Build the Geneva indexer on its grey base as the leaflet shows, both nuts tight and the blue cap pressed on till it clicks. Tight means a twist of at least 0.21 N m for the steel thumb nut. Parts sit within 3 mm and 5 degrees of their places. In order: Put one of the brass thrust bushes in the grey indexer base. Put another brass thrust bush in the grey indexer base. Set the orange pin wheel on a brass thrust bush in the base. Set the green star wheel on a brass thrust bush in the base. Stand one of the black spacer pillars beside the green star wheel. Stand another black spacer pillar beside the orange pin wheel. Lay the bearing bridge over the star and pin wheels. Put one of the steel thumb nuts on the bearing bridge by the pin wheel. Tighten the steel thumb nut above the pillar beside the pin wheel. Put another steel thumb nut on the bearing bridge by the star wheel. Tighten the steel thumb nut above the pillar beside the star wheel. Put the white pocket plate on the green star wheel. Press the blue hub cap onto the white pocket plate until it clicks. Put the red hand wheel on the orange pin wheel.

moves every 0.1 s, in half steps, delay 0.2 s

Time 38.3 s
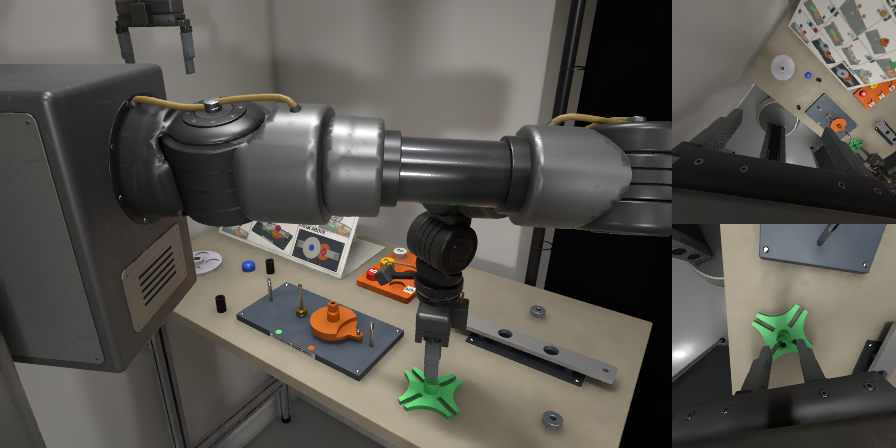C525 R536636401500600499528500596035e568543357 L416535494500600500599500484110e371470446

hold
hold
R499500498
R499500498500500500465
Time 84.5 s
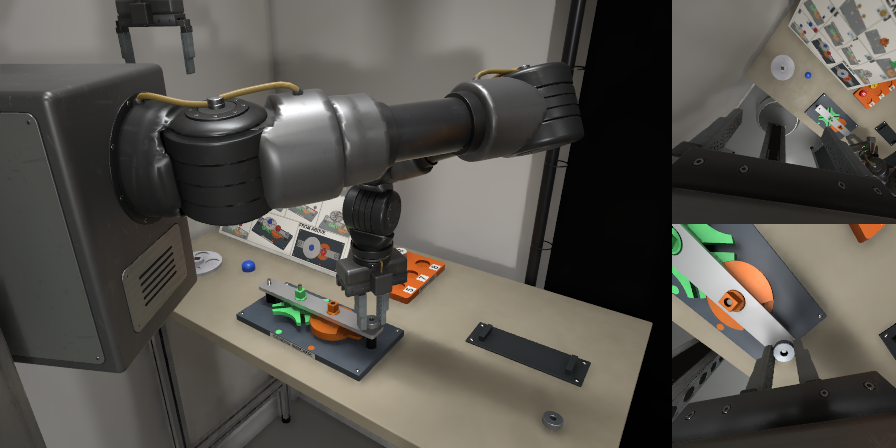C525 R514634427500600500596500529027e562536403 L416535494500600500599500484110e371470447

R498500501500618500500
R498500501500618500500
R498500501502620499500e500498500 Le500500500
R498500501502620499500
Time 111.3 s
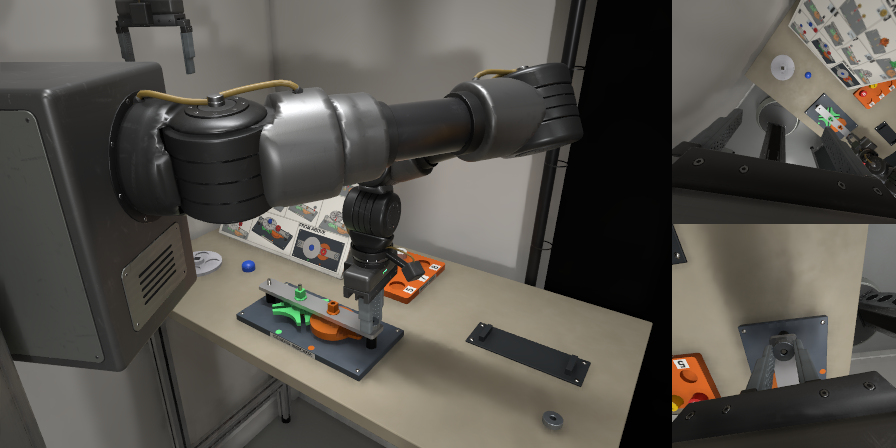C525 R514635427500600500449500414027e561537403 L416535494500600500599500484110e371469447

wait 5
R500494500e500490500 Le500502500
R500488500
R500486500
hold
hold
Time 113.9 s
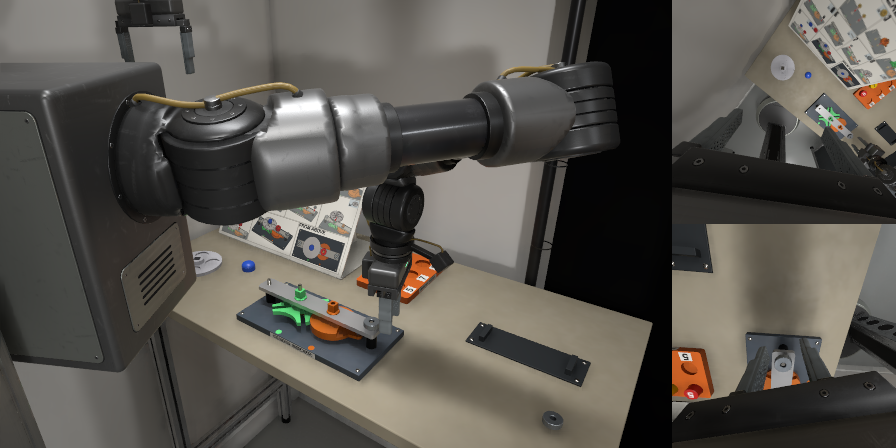C525 R523629421500600500470500405044e566535390 L416535494500600500599500484110e371470447

R555506462499456498504
R556506464501458497500
R554506464502456499500
R554506464500458500500
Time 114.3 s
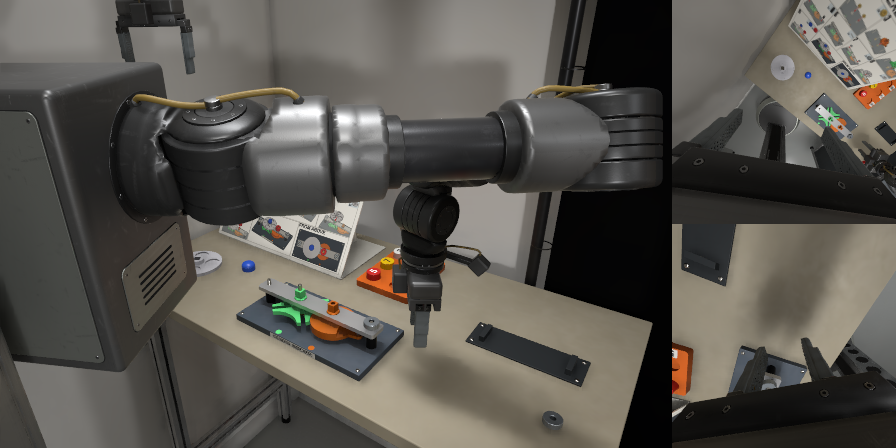C525 R534630414500600500499500400048e569538372 L416535494500600500599500484110e371470447

R556506464500456500500
R556508464499458498500
R553508463499458498500
R553506463500456500500e491508442
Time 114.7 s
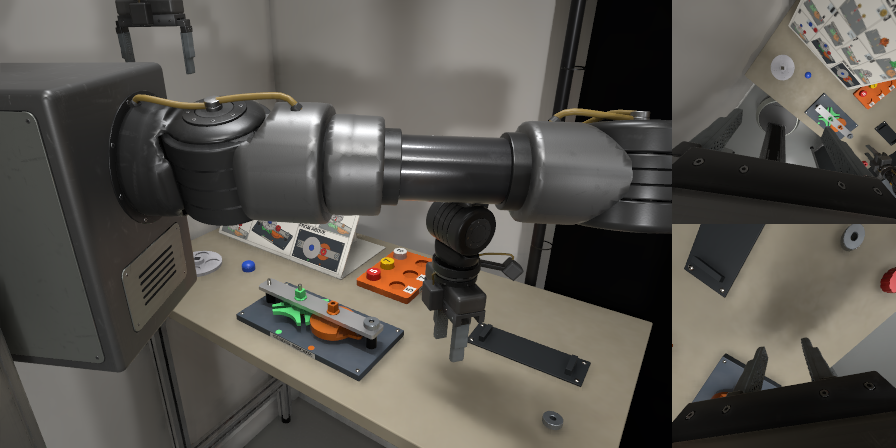C525 R545632407500600500528500404048e569541357 L416535494500600500599500484110e371470447

R556506464500456500500e490500445
R556506464500458500500e490496454
R556506464501458497500e490492458
R554506464502456499500e490494463
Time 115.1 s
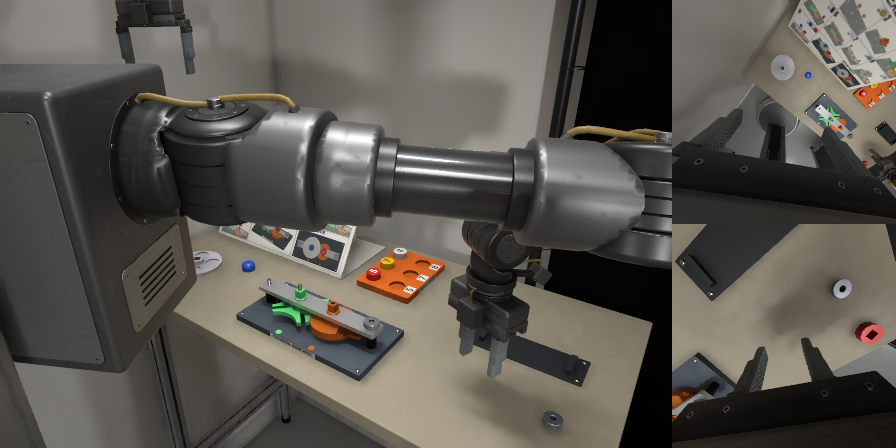C525 R556633399499600500555500416048e567543345 L416535494500600500599500484110e371470447

R555508462500456500500
R554510464500456500500
R554512464499458498500
R556518464501458497500
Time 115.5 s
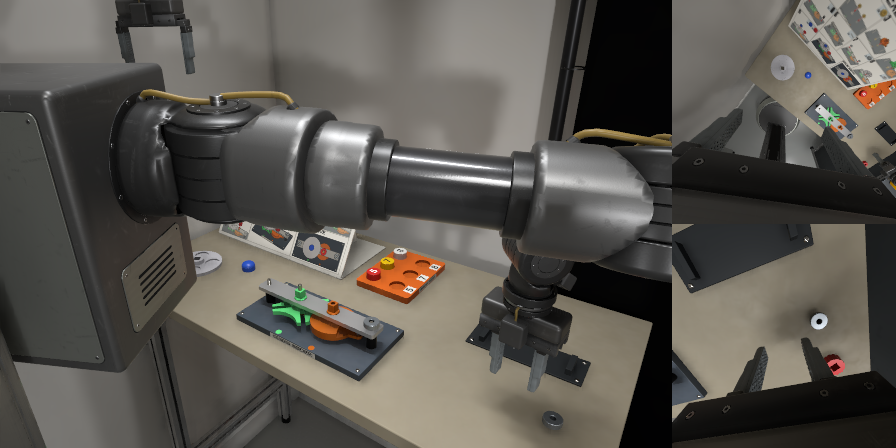C525 R567635392499600500576500436048e564542337 L416535494500600500599500484110e371470447

R547522468500464500500
R533528476500472500500
R518522487500484500500
R508512494
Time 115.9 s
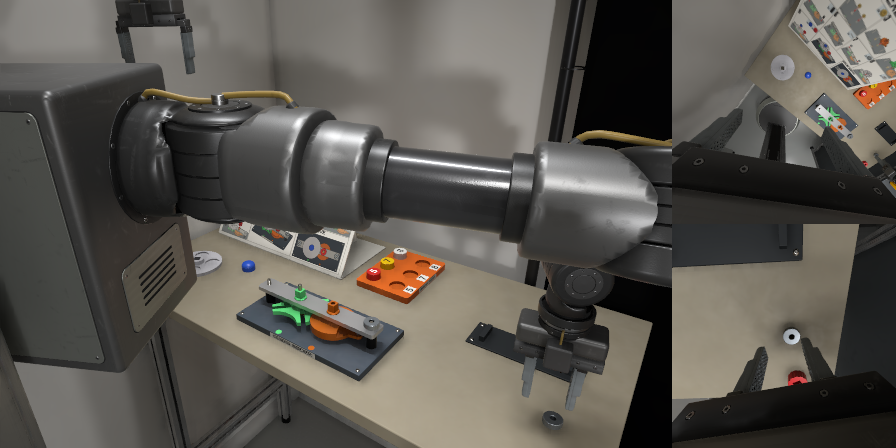C525 R577638385499600500591501458048e563541333 L416535494500600500599500484110e371470447

hold
hold
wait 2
R501516502
R502530504
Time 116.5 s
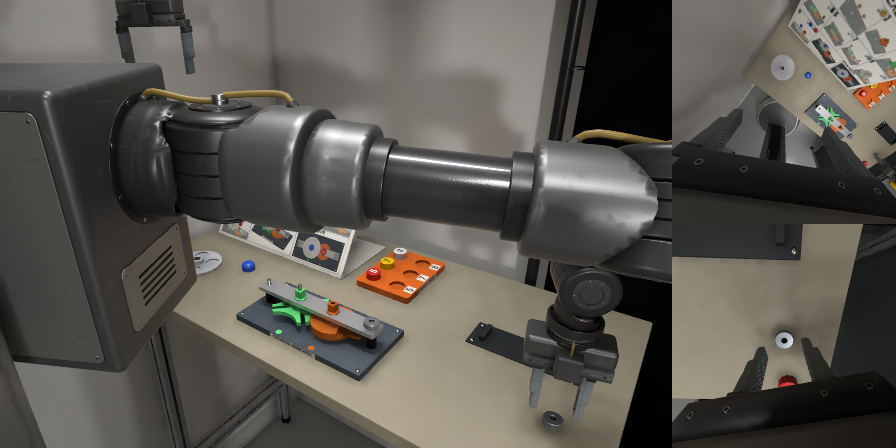C525 R578641384500600500593500462048e563541334 L416535494500600500599500484110e371470447

R502540504
R501536502
R500522500
hold
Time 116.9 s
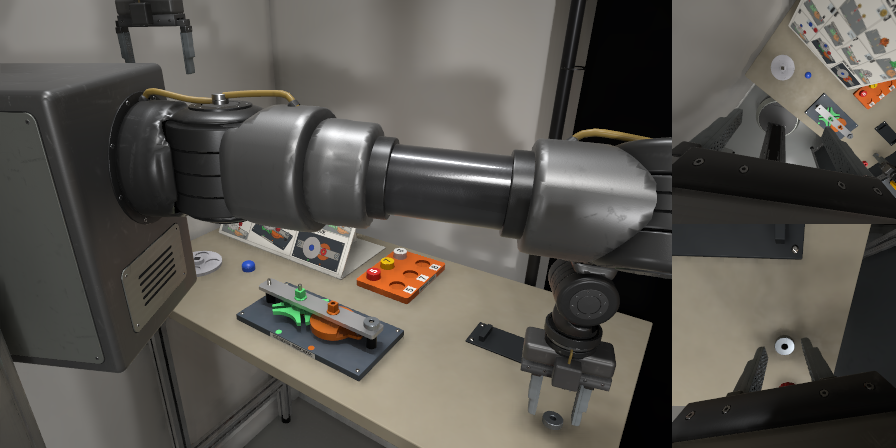C525 R579645385500600500593500462048e564541337 L416535494500600500599500484110e371470447

hold
R499498498500500500460
R499500498500500500460
R500500500500500500460
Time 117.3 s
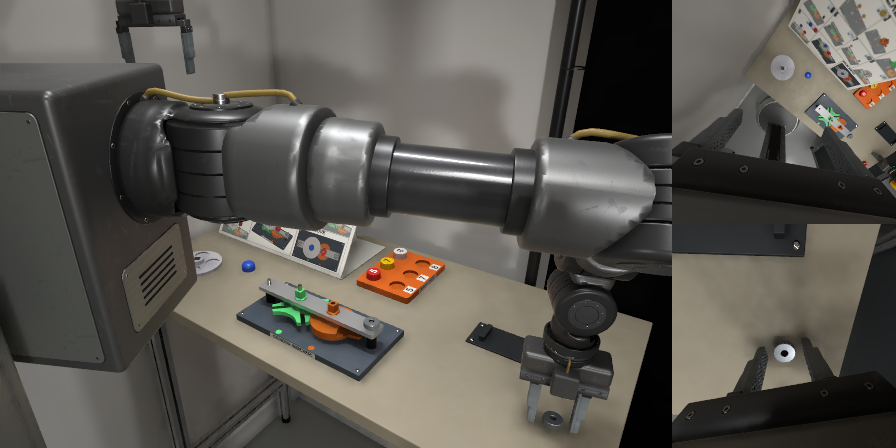C525 R579648385500600500593500462048e565542338 L416535494500600500599500484110e371470447

R500500500500500500460
R500500500500500500470
hold
R498496501
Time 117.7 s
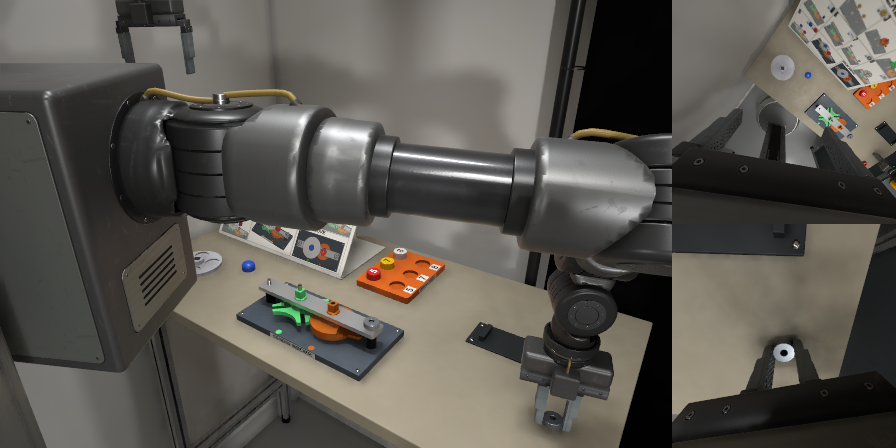C525 R579648385500600500593500462027e565542338 L416535494500600500599500484110e371470447

R498482501500498500500
R493464503500496500500e493502479
R478442514500490500500e495502478
R460428527500482500500
R436434542500472500500
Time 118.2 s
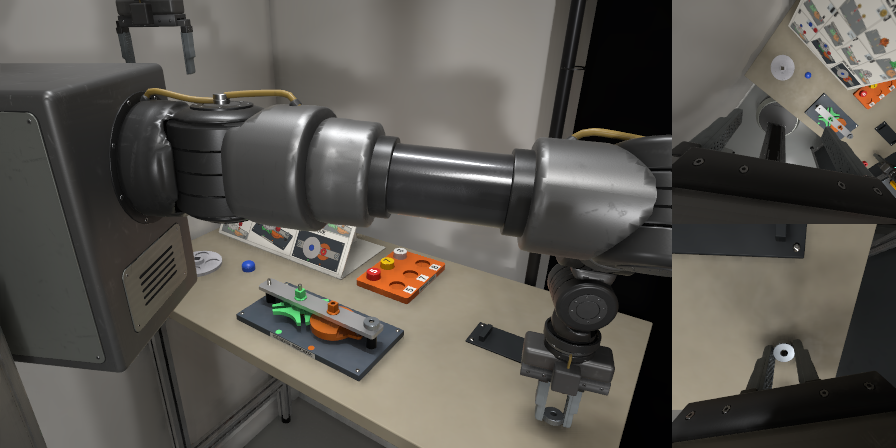C525 R578645385500600500593500463027e564541336 L416535494500600500599500484110e371470447

R418450557500464500500
R407472566500458500500
R405484567498456501500
R405490565498456501500
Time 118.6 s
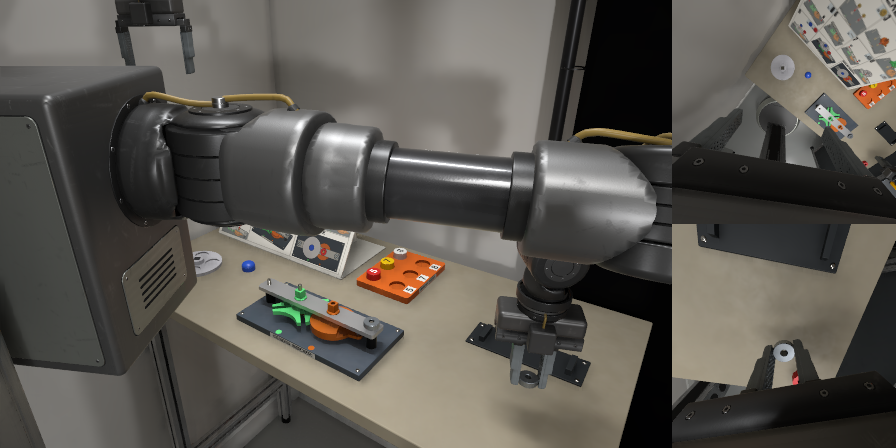C525 R567633392500600501598500479027e564541337 L416534494500600500599500484110e371470446

R406490565500458500500
R405490565501458502500
R406490565501458502500e509502612
R405490566498456501500e504496624
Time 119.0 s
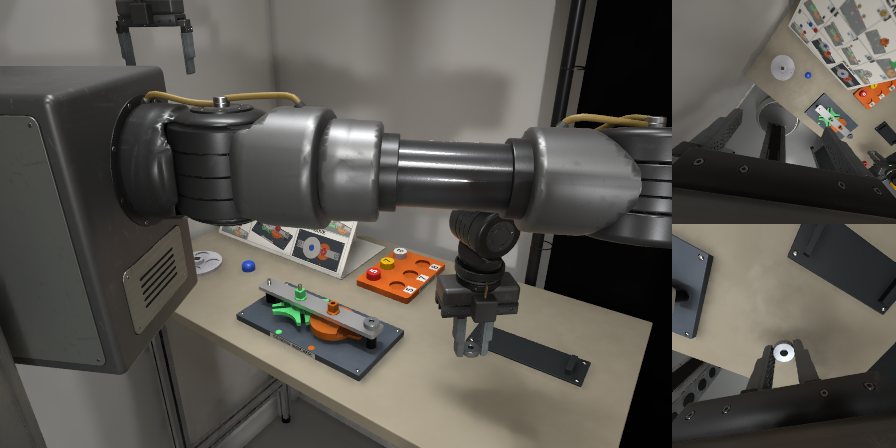C525 R549631405501600500600499509027e568541352 L416535494500600500599500484110e371470446

R405490567500456500500e493496633
R405490566500456500500e483492637
R405490566501458502500e472476640 Le502500499
R406490565501458502500e460464639
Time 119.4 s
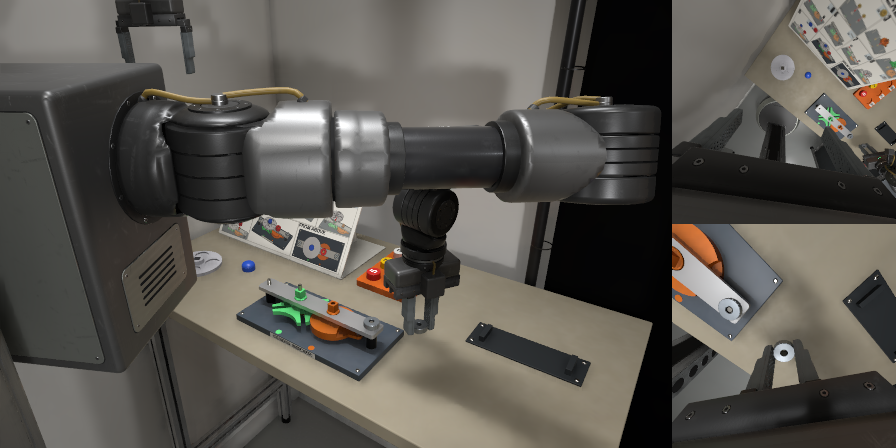C525 R531629418501600500593500537027e568541376 L416535494500600500599500484110e371470447

R408490564500458500500e446458641
R406490563500458500500e436466635
R406490565500458500500e428474625
R406490565500456500500
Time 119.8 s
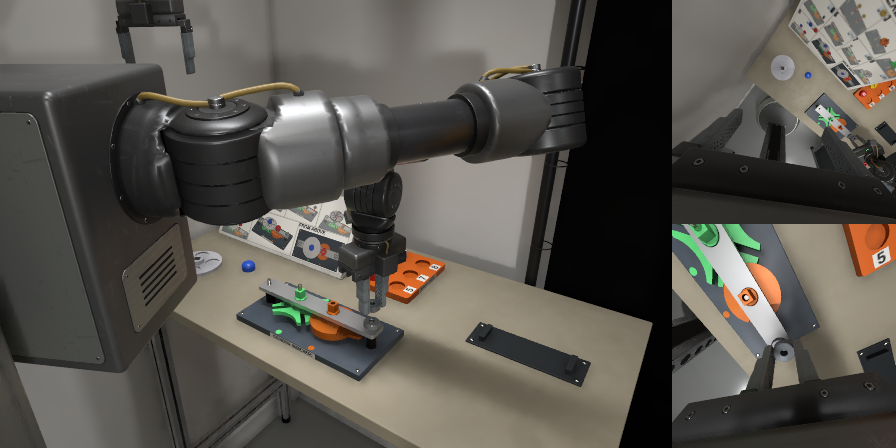C525 R512627431500600500578500563027e561536404 L416535494500600500599500484110e371470447

R405490566501456502500
R406490563501458502500
R406490565500458500500
R408492564500458500500
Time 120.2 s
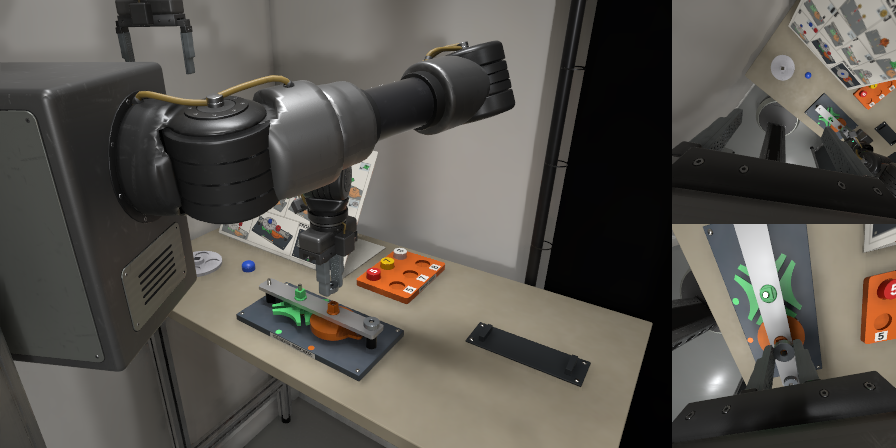C525 R494625444501600500556500583027e546532427 L416535494500600500599500484110e371470447

R406496565500458500500e409494570
R413506560501460502500e415498559
R423518553501464502500
R450528534500476500500
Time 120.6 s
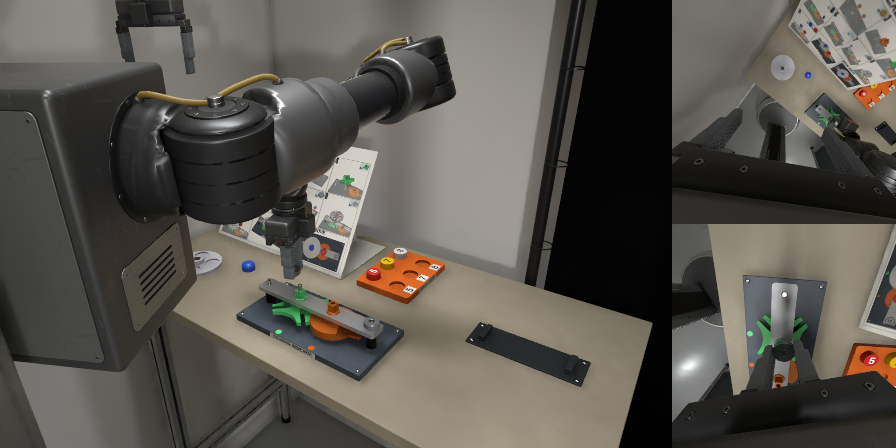C525 R476624457501600500530500595027e529531443 L416535494500600500599500484110e371470447

R472532520500488500500
R492520506
R500508500
R502500499
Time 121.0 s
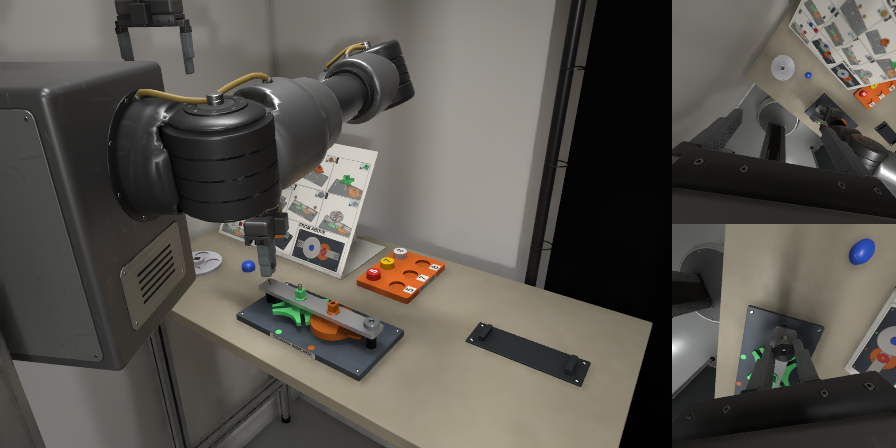C525 R464629464501600499513500599027e517533451 L416535494500600500599500484110e371469447

hold
hold
R499504498
R499510498
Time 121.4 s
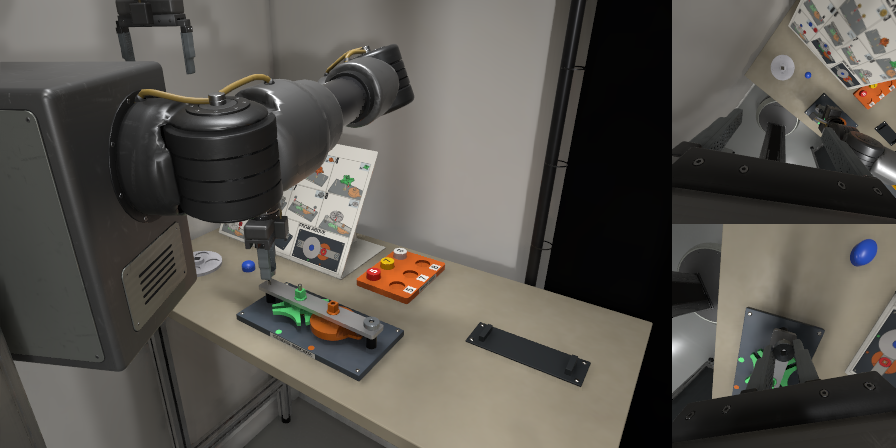C525 R464630464500600500513500599027e517534451 L416535494500600500599500484110e371469447

R501516497
R500516500
R500514500
R500512500500506500500
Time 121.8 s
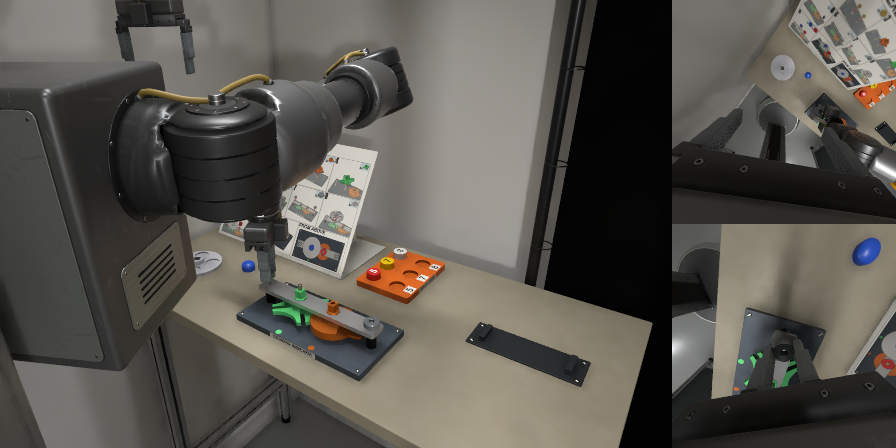C525 R464631464500600500513500599027e516536451 L416535494500600500599500484110e371469447

R500508500502544499500
R500504500502586499500
R500504500500612500500
R500504500500616500500e504508498
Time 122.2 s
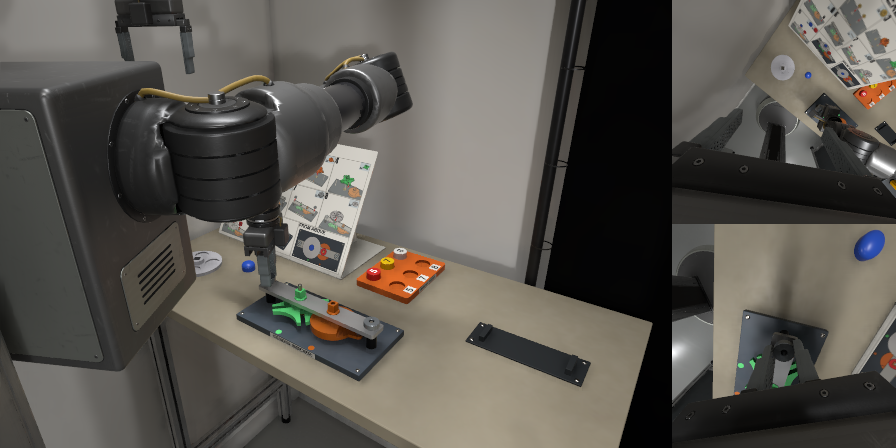C525 R464633464500600500523500597027e516538451 L416534494500600500599500484110e371469447

R500504500500620500500e499492503
R500504500500620500500
R500504500500620500500
R500504500500618500500e504512498
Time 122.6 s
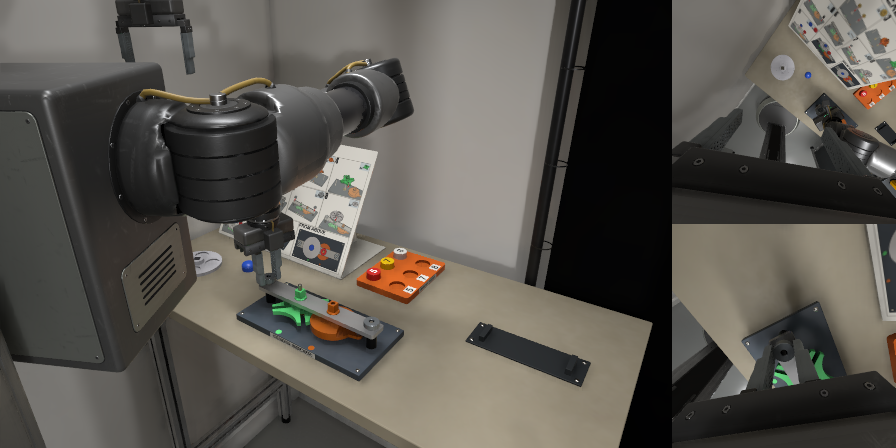C525 R464633464500600500584500555027e517539451 L416535494500600500599500484110e371470447

R500504500500620500500e499498503
R500504500500620500500e497490503
R501504502500618500500
R501506502500620500500
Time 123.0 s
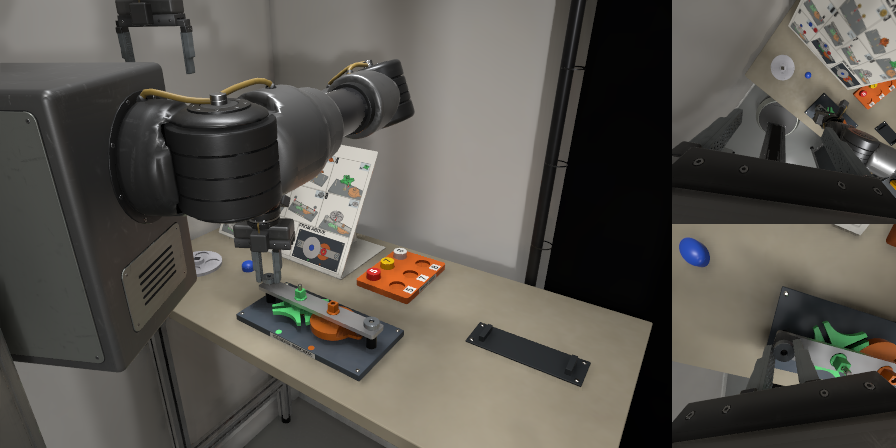C525 R464633464500600500597500477027e517539451 L416535494500600500599500484110e371470447

R501506502500620500500e500510500 Le500502500
R501506502500618500500e495492504
R501506502500618500500
R501506502500620500500
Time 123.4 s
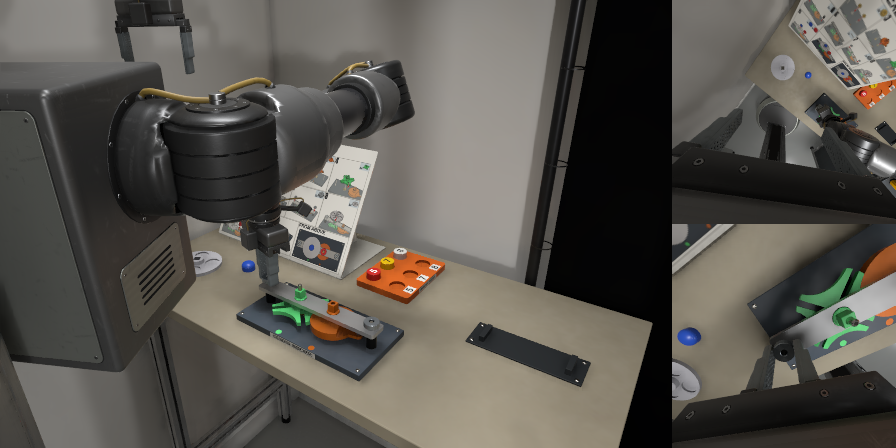C525 R464634464500600500551500414027e517540450 L416535494500600500599500484110e371470447

R501506502500622500500e504514498
R501506502500620500500e497492503
R501506502500620500500
R501506502500618500500e499504503
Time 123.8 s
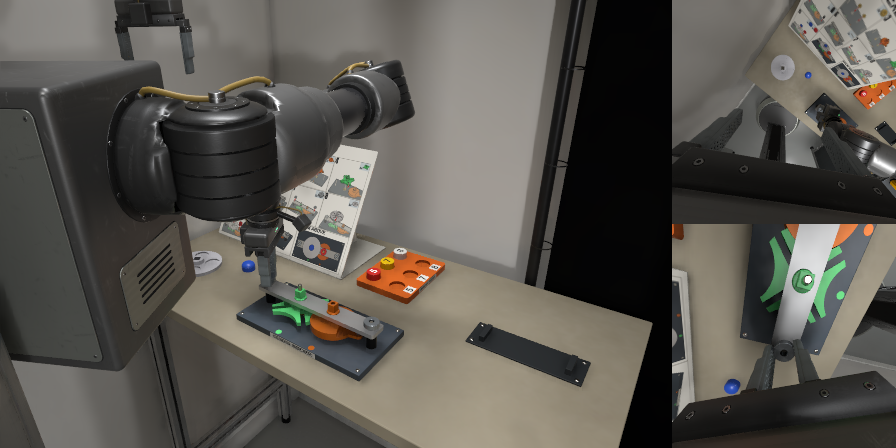C525 R464634464500600500474500403027e518540450 L416535494500600500599500484110e371470447

R500506500500620500500
R500506500500614500500
R501506502500576500500
hold
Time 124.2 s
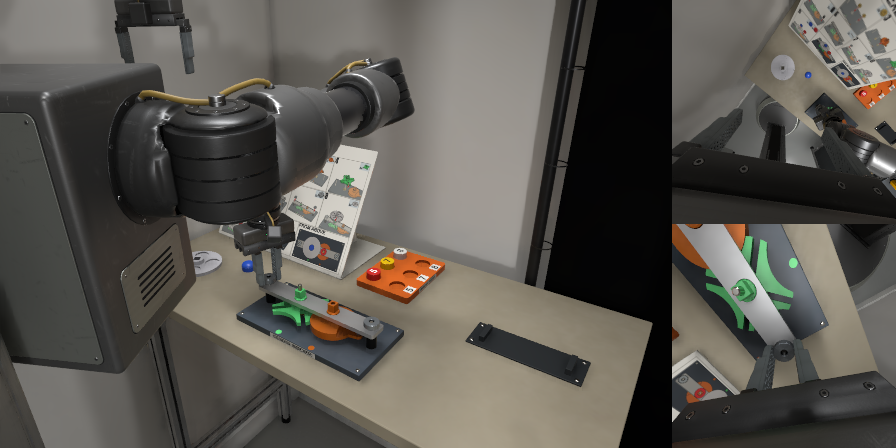C525 R464634464500600500413500451027e517540451 L416534494500600500599500484110e371470447

R501504502500508500500
hold
hold
hold
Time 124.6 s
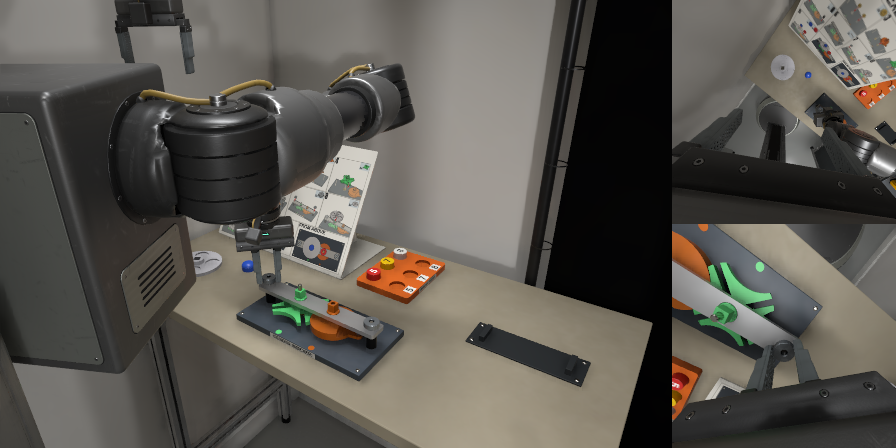C525 R464634464500600500401500483027e518541450 L416534494500600500599500484110e371470447

R501506502500500500510
hold
hold
hold
R500500500
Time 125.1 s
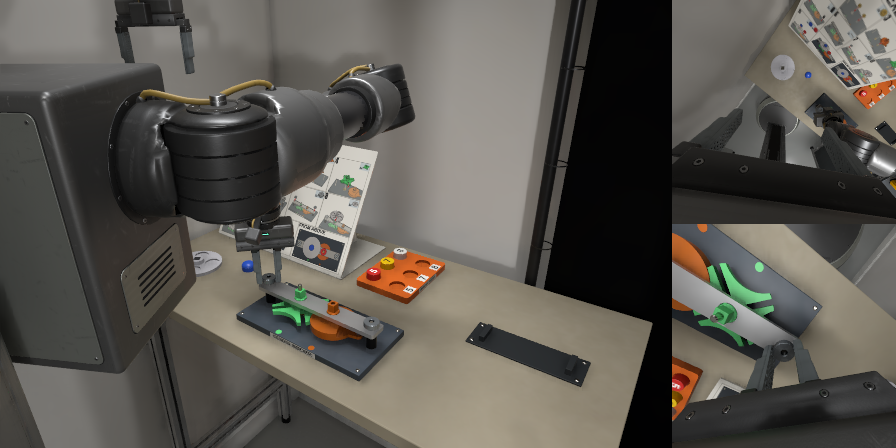C525 R464634464500600500401500483028e518541450 L416534494500600500599500484110e371470447

hold
R499498498500476500500
R499498498500432500500e496488502
R500500500500398500500
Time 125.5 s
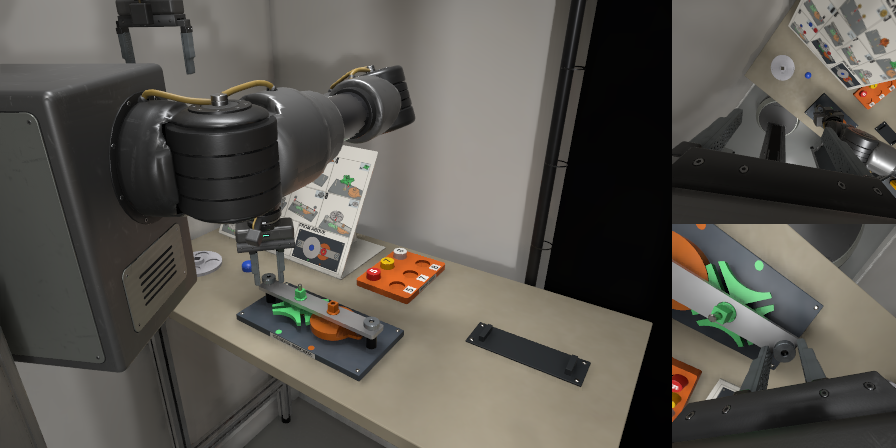C525 R464634464500600500401500483037e518542450 L416535494500600500599500484110e371470447

R500500500500384500500e493482503
R500500500500384500500
R500498500500382500500
R499498498500382500500e493482503
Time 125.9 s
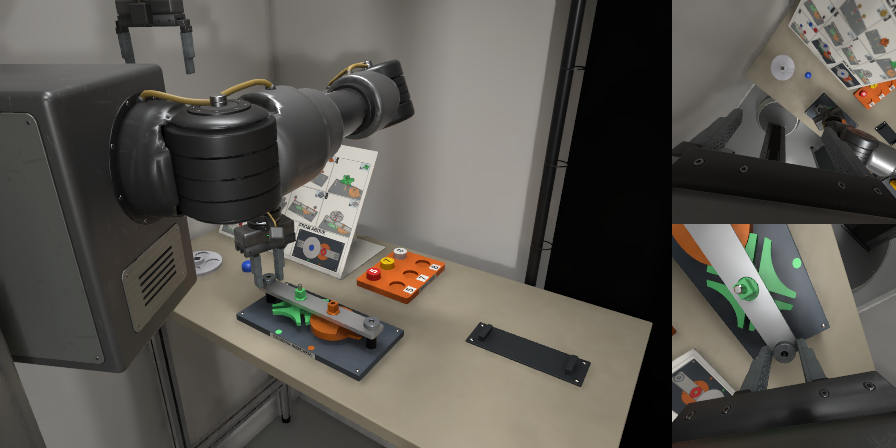C525 R464634464500600500426500432037e517539451 L416535494500600500599500484110e371470447

R500498500500380500500
R500500500500382500500
R500500500500382500500e495482502
R500500500500384500500
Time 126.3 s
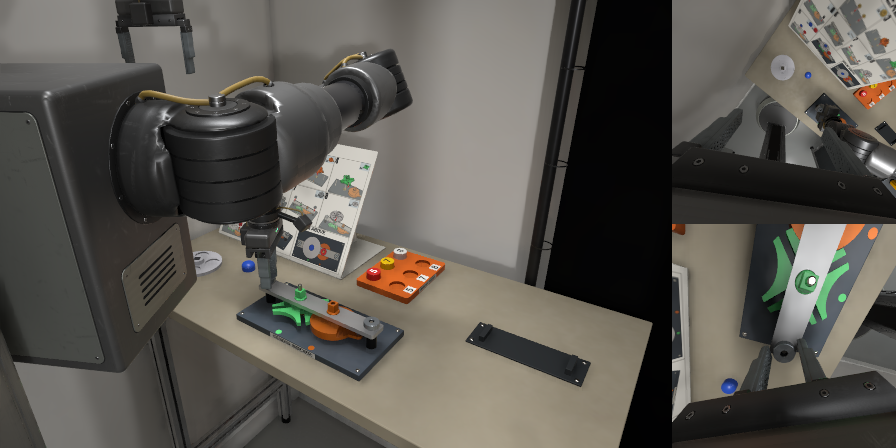C525 R464634464500600500498500400037e516536451 L416535494500600500599500484110e371470447

R500498500500382500500
R499500498500382500500
R500498500500382500500e490480502
R500498500500382500500
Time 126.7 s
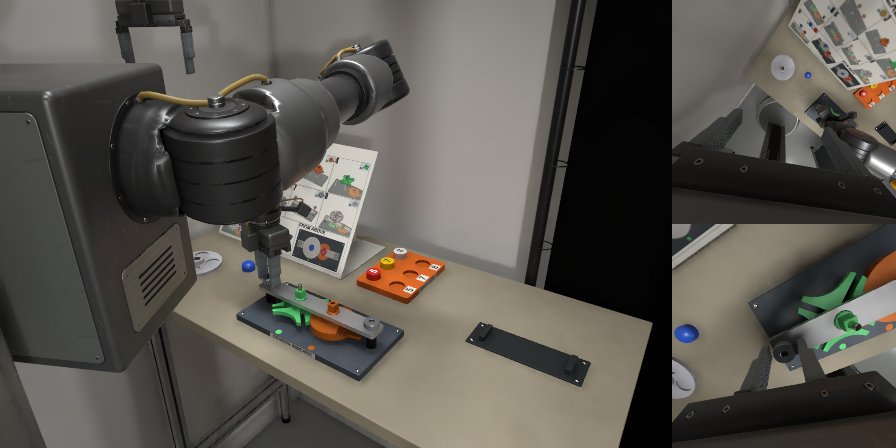C525 R464634464500600500571500429037e514533452 L416535494500600500599500484110e371470447

R500498500500382500500
R500500500501382502500e492482502
R500500500501382502500
R500498500500382500500
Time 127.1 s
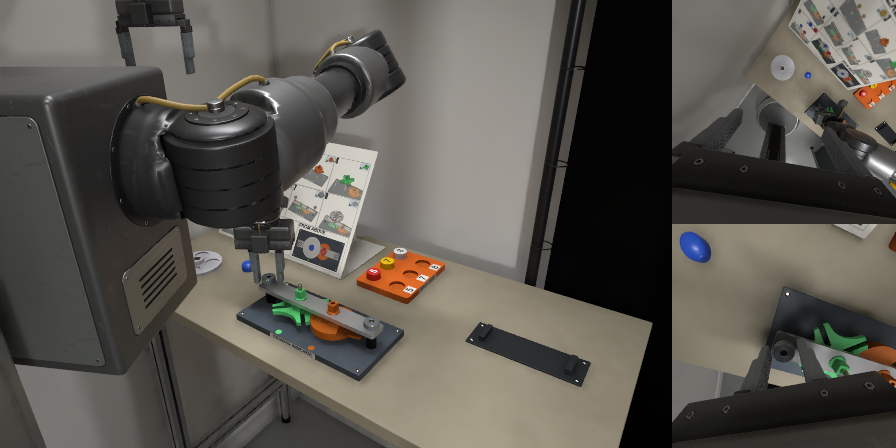C525 R464634464500600500600500502037e513530452 L416535494500600500599500484110e372470446

R500500500500382500500e500500500
R500498500500382500500
R500500500500384500500
R500498500500382500500
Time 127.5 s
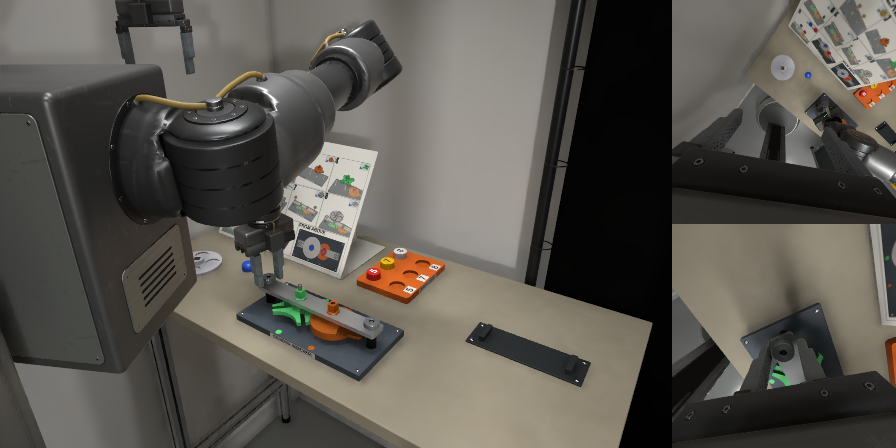C525 R464634464500600500568500573037e511527453 L416535494500600500599500484110e371470447

R500500500500382500500e508512498
R499500498500380500500
R499500498500382500500
R500498500500382500500
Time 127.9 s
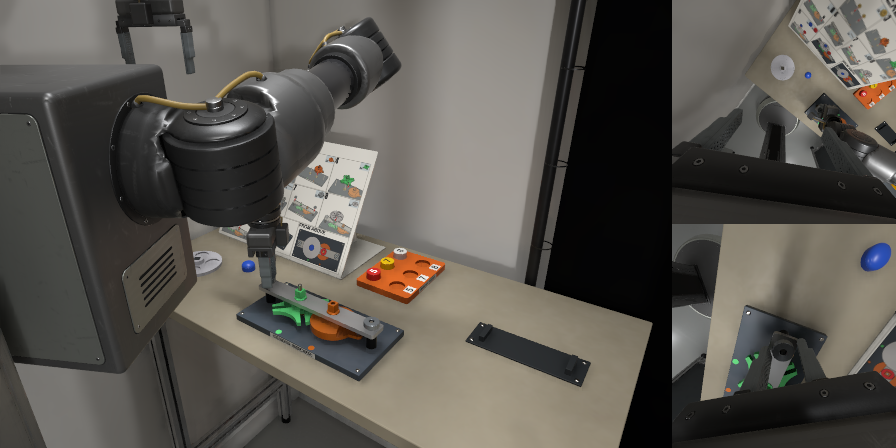C525 R464634464500600500495500600037e511527453 L416535494500600500599500484110e371470447

R500498500500384500500
R500500500500406500500
R500500500500448500500
R500500500
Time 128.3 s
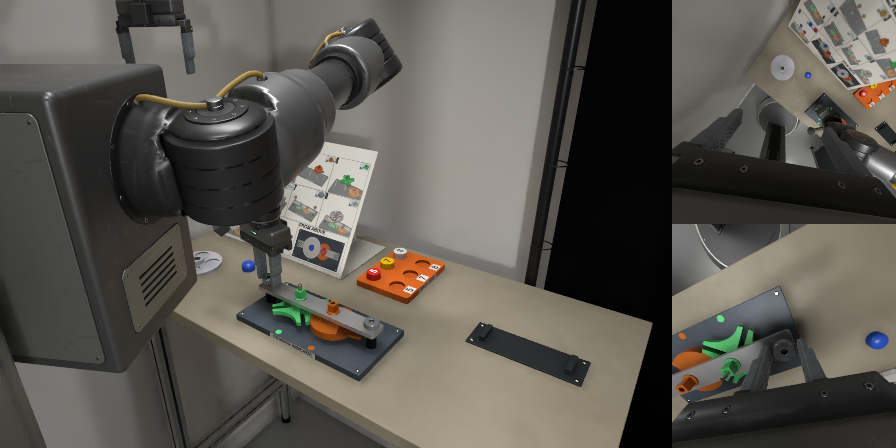C525 R464634464500600500425500566037e511526453 L416535494500600500599500484110e371470447

hold
R500500500500502500464
hold
hold
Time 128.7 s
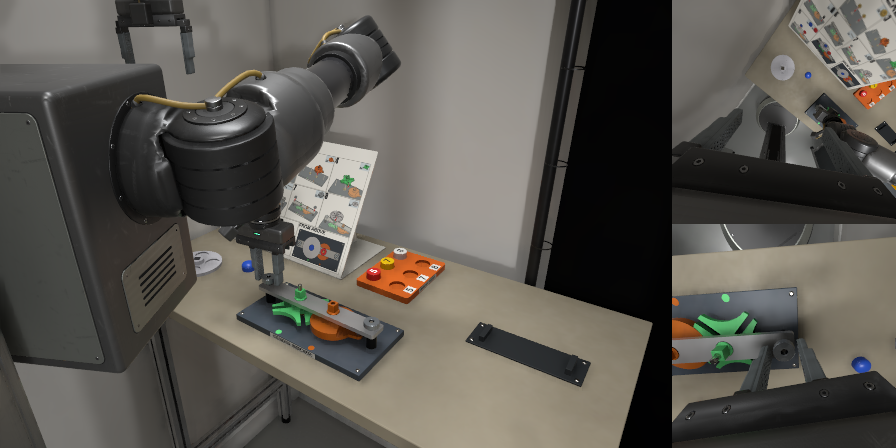C525 R464634464500600500412500547037e510525453 L416535494500600500599500484110e371470447

hold
R499500498500524500500
R499500498500566500500e500502500
R499500498500602500500
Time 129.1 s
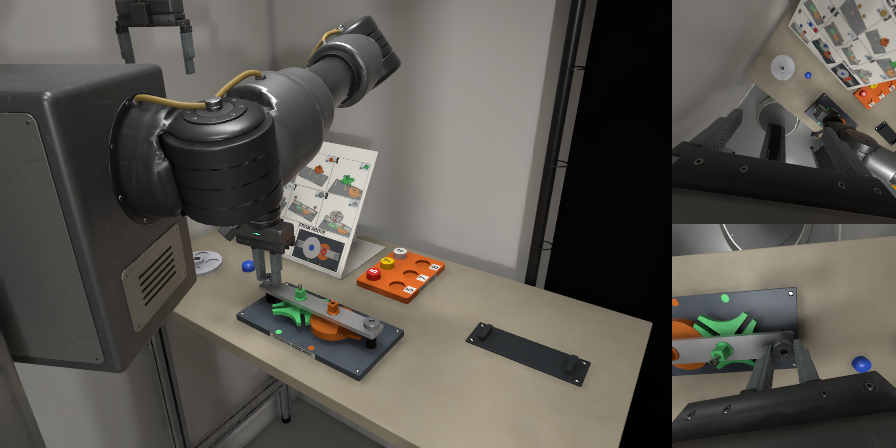C525 R464634464500600500412500547027e510525453 L416535494500600500599500484110e371470447

R499500498500618500500
R500500500500620500500
R500500500500618500500
R500500500500618500500
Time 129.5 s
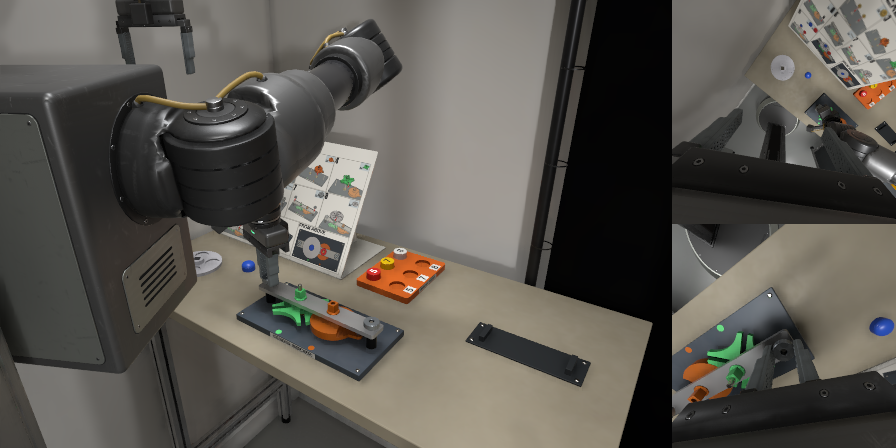C525 R464634464500600500452500588027e511527452 L416535494500600500599500484110e371470447

R498500501500620500500e508514498
R498500501500622500500
R498500501500622500500
R498500501500620500500
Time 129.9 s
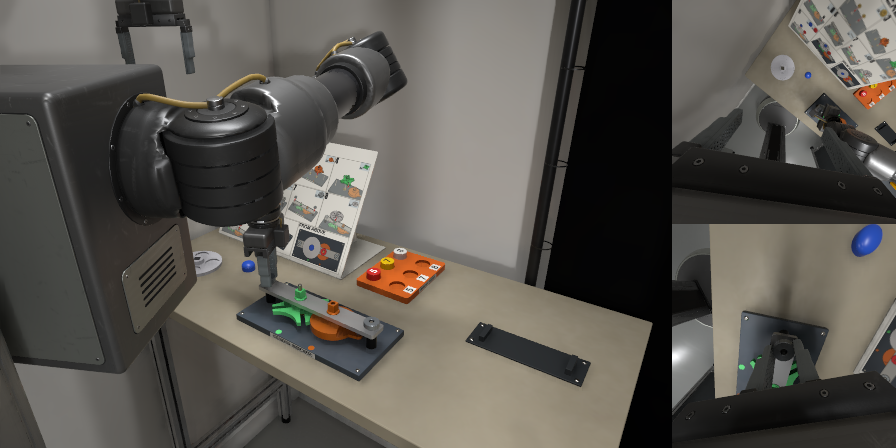C525 R464634464500600500530500595027e513531452 L416535494500600500599500484110e371470447

R499500503500620500500e510512498
R499500503500620500500
R501500502502620499500
R501500502502620499500
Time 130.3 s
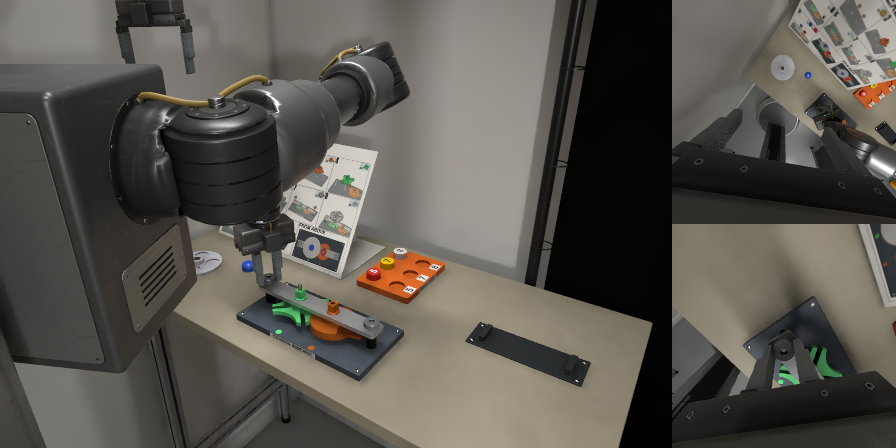C525 R464634464500600500590500543027e515534452 L416535494500600500599500484110e371470447

R501500502502620499500e505510498
R501500502500620500500
R501500502500618500500
R501500502500620500500
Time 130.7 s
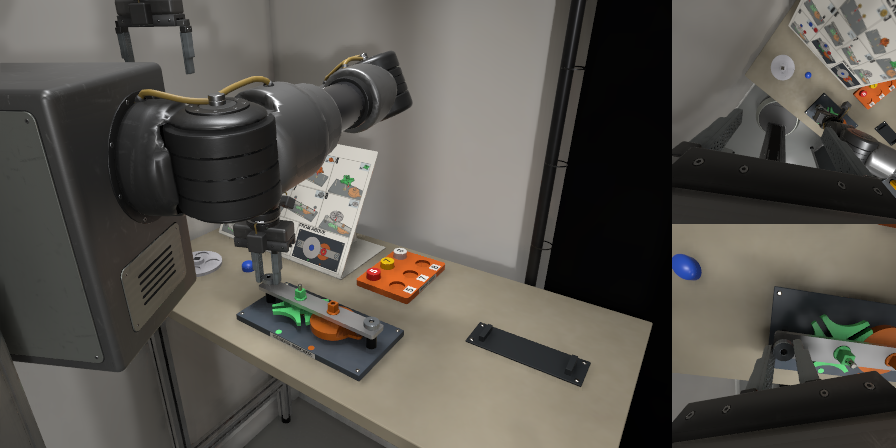C525 R464634464500600500593500464027e516537451 L416535494500600500599500484110e371470447

R501500502502620499500e504512498
R503500501502620499500e499494503
R503500501500620500500e496486502 Le497498503
R503500501500620500500
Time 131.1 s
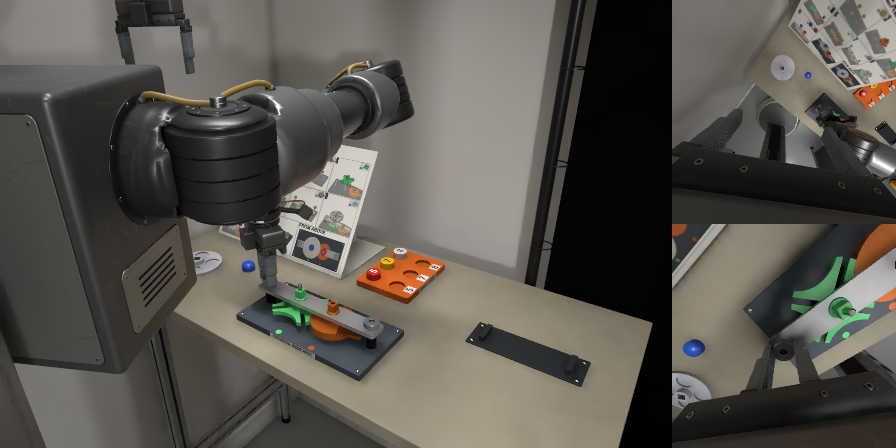C525 R464634464500600500538500408027e517540451 L416535494500600500599500484110e371470447

R503500501500620500500
R503500501500620500500e501504502
R502500499500620500500e495488502 Le502502499
R502500499499620498500
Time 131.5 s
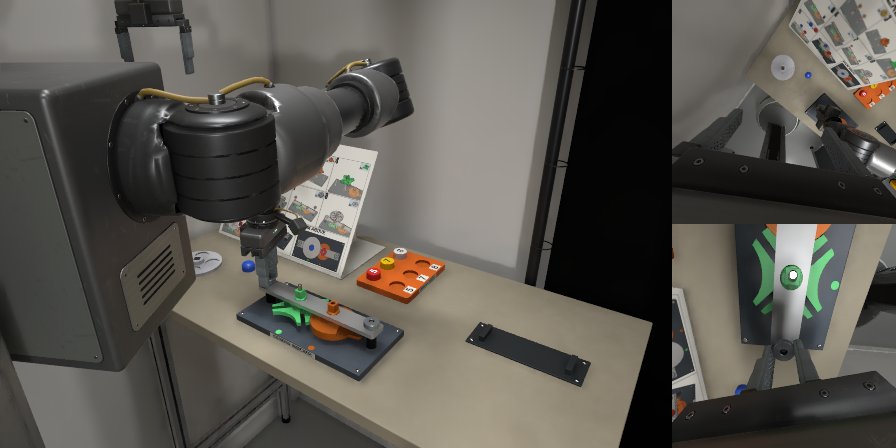C525 R464634464500600500459500409027e517540450 L416535494500600500599500484110e371470447

R502500499499620498500
R502500499500594500500e504506498
R502500499500552500500
hold
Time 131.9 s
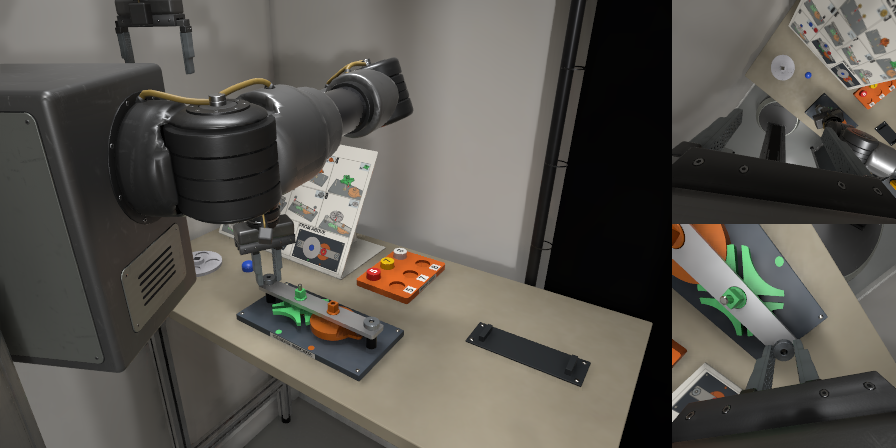C525 R464634464500600500405500468027e517540451 L416535494500600500599500484110e371470447

hold
hold
R502500499500500500510
hold
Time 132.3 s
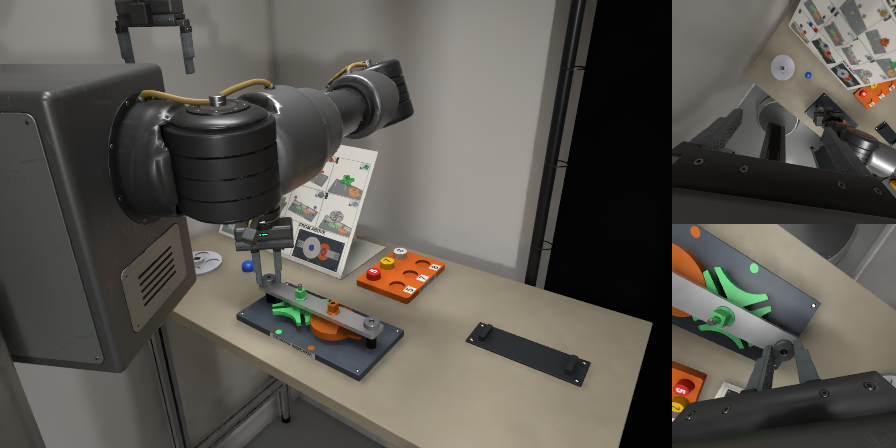C525 R464634464500600500400500490027e517540451 L416535494500600500599500484110e371470447

hold
hold
R498500501500492500500
R498500501500454500500
R497500499500412500500
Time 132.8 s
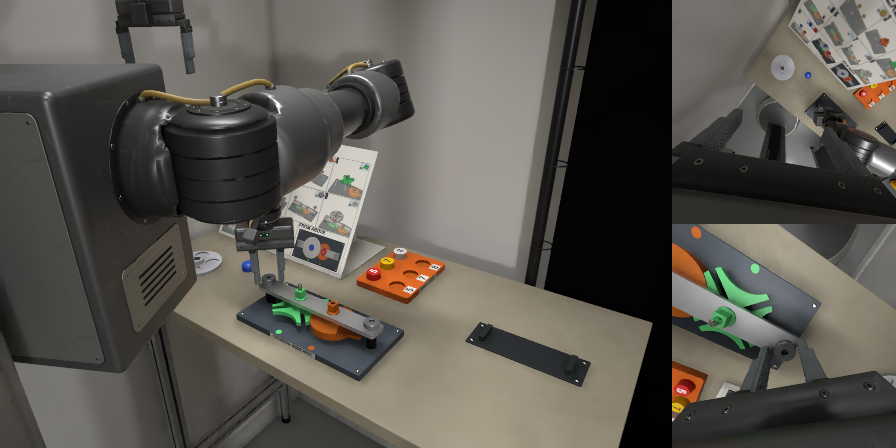C525 R464634464500600500400500490037e517540451 L416535494500600500599500484110e371470447

R499498498500386500500
R499498498500382500500e493480503
R500500500500380500500
R500500500500380500500
